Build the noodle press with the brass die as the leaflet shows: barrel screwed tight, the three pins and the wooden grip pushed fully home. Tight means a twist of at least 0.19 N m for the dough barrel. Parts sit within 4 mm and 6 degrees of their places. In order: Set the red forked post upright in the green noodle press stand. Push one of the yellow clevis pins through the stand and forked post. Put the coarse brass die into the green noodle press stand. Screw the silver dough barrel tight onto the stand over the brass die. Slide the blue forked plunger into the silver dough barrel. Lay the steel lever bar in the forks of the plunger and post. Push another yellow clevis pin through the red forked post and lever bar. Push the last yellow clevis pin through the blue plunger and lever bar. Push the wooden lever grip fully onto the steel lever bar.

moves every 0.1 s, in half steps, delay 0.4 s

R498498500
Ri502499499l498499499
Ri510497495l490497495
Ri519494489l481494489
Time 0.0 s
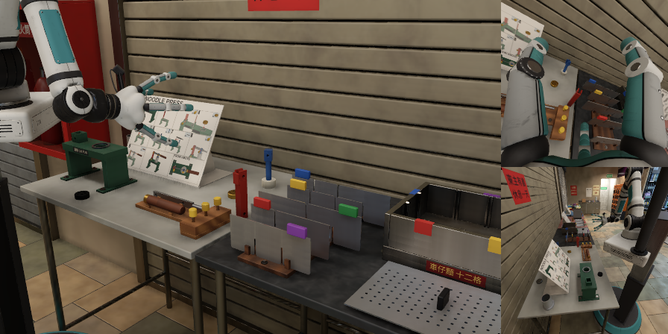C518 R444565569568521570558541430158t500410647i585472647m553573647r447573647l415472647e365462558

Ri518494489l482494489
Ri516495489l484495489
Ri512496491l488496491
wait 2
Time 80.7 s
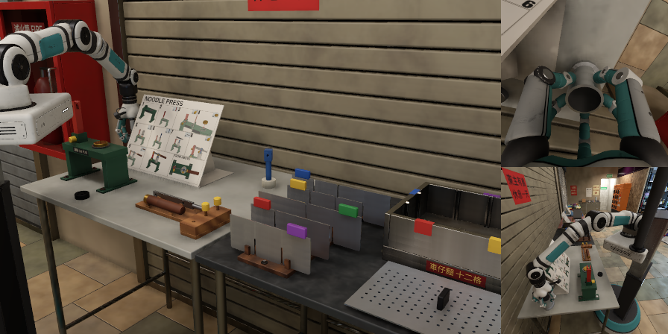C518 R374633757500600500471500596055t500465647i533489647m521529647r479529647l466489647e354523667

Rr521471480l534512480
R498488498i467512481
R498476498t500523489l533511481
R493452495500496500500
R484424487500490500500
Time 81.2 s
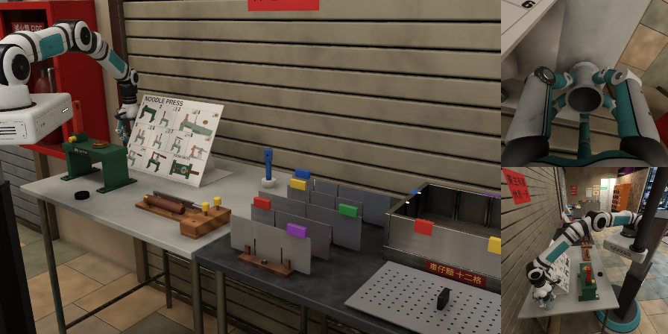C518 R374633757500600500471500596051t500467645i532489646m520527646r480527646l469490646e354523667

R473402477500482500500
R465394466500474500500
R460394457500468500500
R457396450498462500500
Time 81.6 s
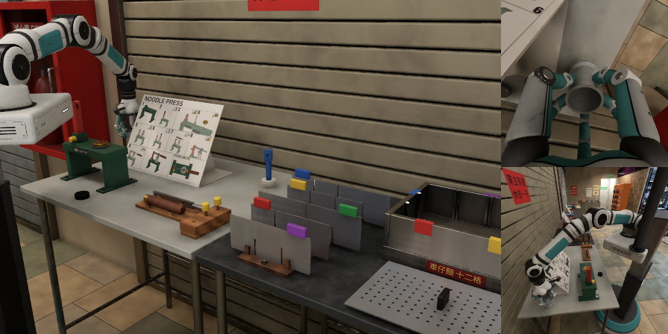C518 R372624756500600501468500595051t500467645i532489646m520527646r480527646l469489646e353514666

R461402441498456500500
R468410426500448502500
R476424409500438502500
R487440396498430500500
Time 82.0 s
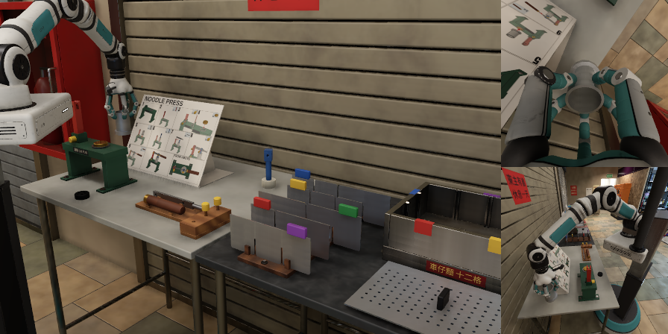C518 R362598746501600501443500582051t500467645i532489646m520527646r480527646l469489646e348491657

R494456388498424500500
R499468384498422500500
R505480381498424500500
R512490380498424500500
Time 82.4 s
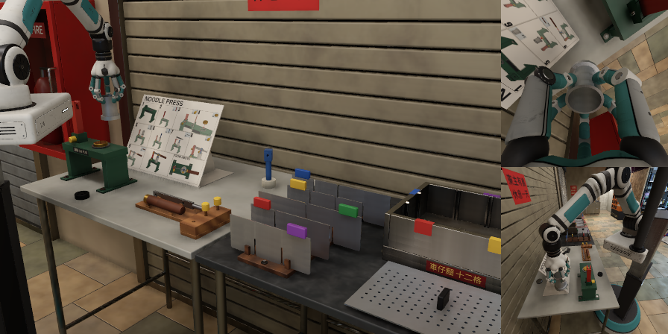C518 R358584729500600501414499552051t500467645i532489646m519527646r480527646l469489646e344471640

R516500381498424500500
R519510382498426500500
R522524392500432500500
R521536410500444500500
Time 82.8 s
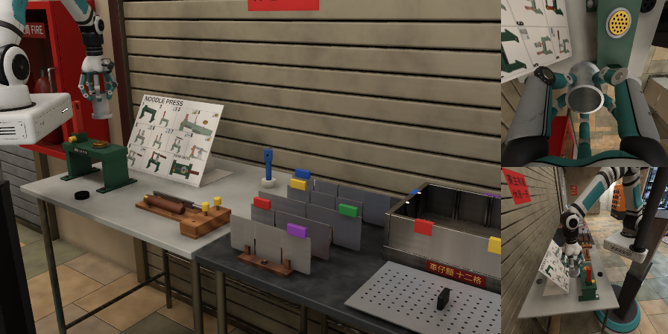C518 R359580703500600501400500495051t500467645i532489646m519527646r480527646l469489646e343458620

R516538440498462500500i468513482m481471481r521472481
R508534473498482500500
R501522492
R499510496
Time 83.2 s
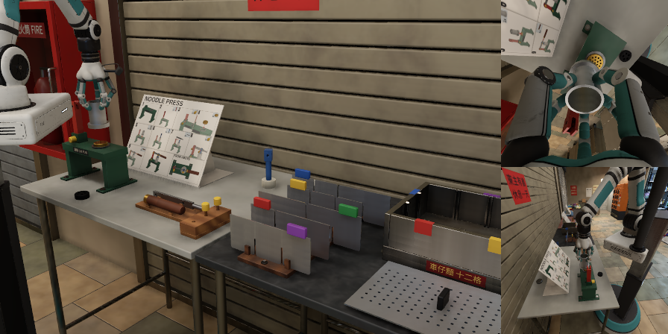C518 R364585679499600501415500447051t500467645i532489646m519527646r480527646l469489646e343453607

hold
hold
hold
hold
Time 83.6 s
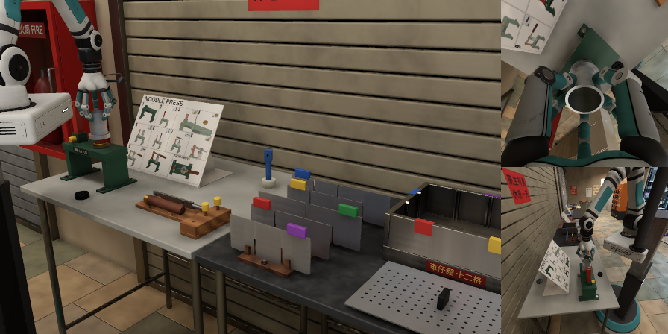C518 R365591676499600500420499440051t500467645i532489646m520527646r480527646l469489646e344453610

R500508500
R500516500500498500500
R500518500
R498516498
R498514498
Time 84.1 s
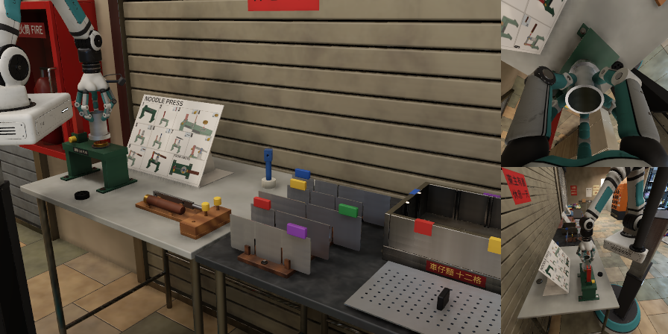C518 R365591676499600500420500440051t500467645i532489646m520527646r480527646l469489646e344454610

R500512498
R500510498
R500508498
hold
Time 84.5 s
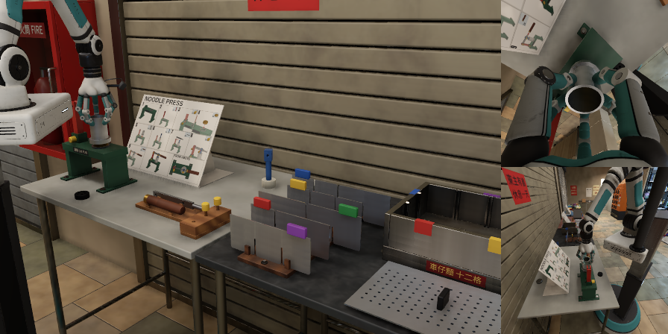C518 R364596676499600500420499439051t500467645i532489646m520527646r480527646l469489646e345455614

hold
hold
R499500496500520500500t500519491i473512486m485475485r518477485l527510485
R499500496500542500500t500516493i477510489m487478488r515480488l523509488
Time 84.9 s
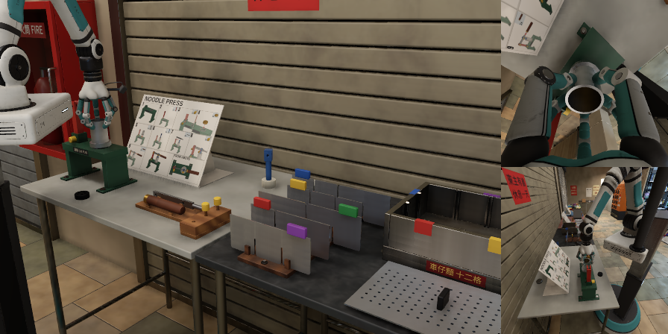C518 R365598676499600500420499439051t500467645i532489646m520527646r480527646l469490646e346456615

R501500496500568500500t500514494i480510491m489481490r513483490l520508490
R501500496500590500500t500511496i483509493m490483492r511485493l517506493
R499500496500600500500t500510496i485508493m491484493r511486493l516506493
R498500498500602500500t500509497i486508494m492485494r510487494l515505494
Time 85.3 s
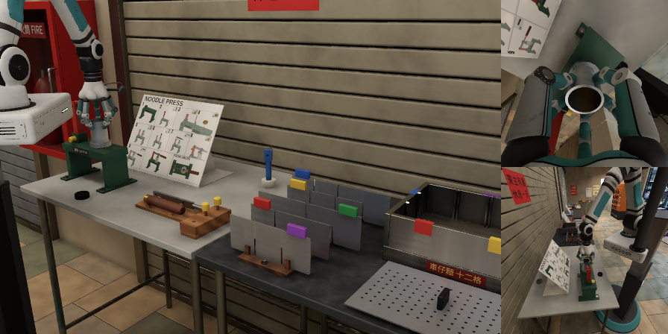C518 R365598676499600500409499459051t500467645i532489646m520527646r481527646l469490646e346456615

R498500498500602500500m492486494r509487494l514505494
R498500498500602502500t500509497i487508495m492487494r508488495l514505495
R500500498500602502500
R500500498498600500500l513505495
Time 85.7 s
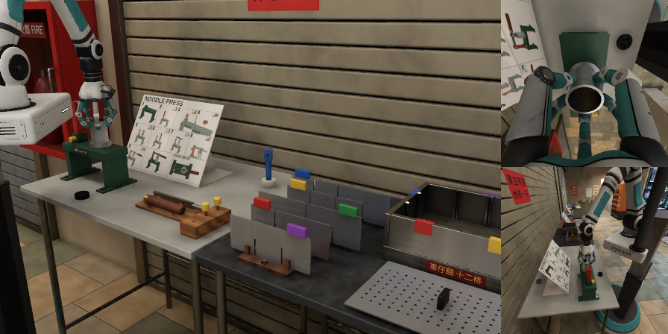C518 R365598676500600501406500533052t500466646i533489646m521527646r481528646l468490646e346456615

R498500498500600500500i487507495l513504495
R498500498500602500500
R498500498500602502500r508489495
R498500498500602502500m492487495
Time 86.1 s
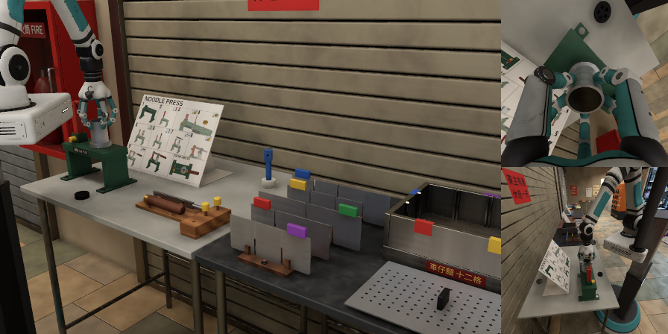C518 R365598676500600500447500585052t500466646i533490646m521528646r481528646l468490646e346456615

R500498498500602500500
R498498498500600500500
R498500498500600500500
R500498498500602502500
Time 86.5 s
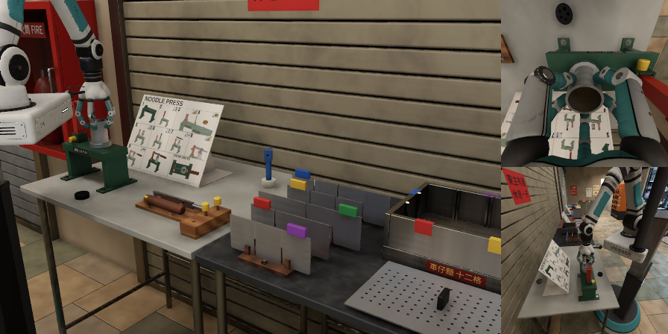C518 R365598676499600500532500595052t500466646i533490646m521528646r481528646l468490646e346456615

R500498498500602502500
R500498498500602500500
R500498498500602500500
R500498498500600500500
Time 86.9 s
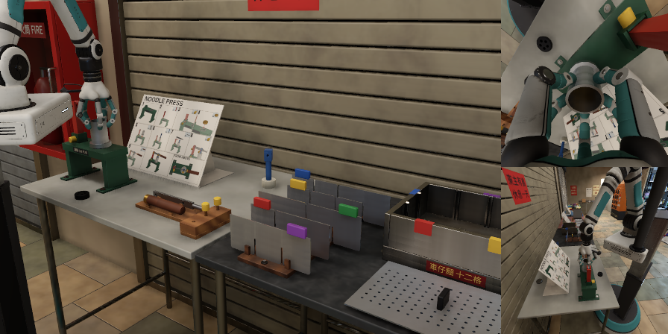C518 R364598676499600500584500554052t500466646i533490646m521528646r481528646l468490646e346456615

R500498498500600500500
R500498498500602500500
R500498498500602502500
R500498498500602502500
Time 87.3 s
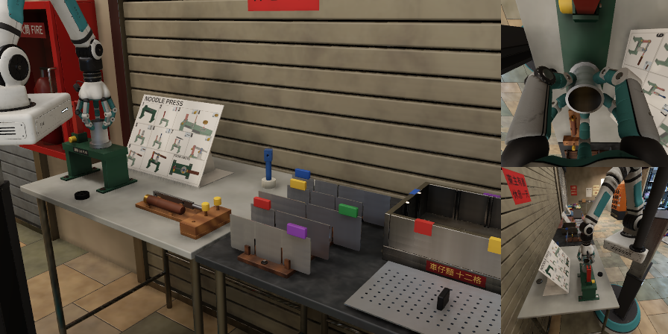C518 R364598676500600500595500470052t500466646i533489646m521528646r481528646l468490646e346456615

R500498498500600500500
R500498498500600500500
R500498498500600500500
R500498498500570500500
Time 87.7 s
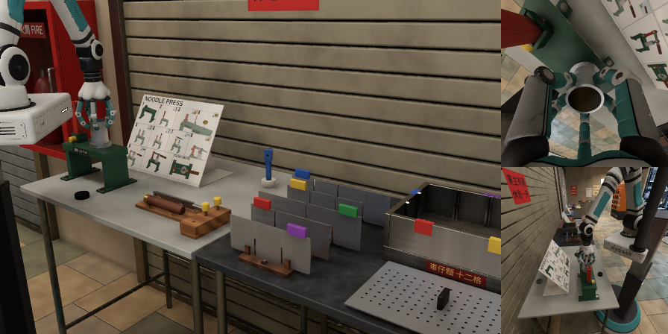C518 R364598676499600500554501416052t500466646i533489646m521527646r480528646l468489646e346456615

R500498498500528500500
hold
hold
Rt500506498i491505497m494492497r505493497l508502497
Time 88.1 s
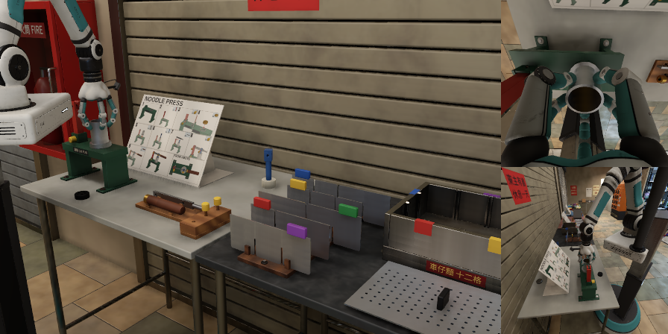C518 R364598676500600500490500400052t500466646i533489646m521528646r480528646l468489646e346456615

Rt500501499i498501499m499498499r501498499l502501499
Rt500499500i501500500m501500500r500501500l499500500
R501498496500498500500m501500500
R501500496500496500500t500499500i501500500m501500500r500501500
R500500498502492500500t500499500i501500500m501501500r500501500l499500500
R500498498502482500500t500496500i504499500m502503500r498503500l497499500
R500498498500466500500m503504500r497504500l496499500
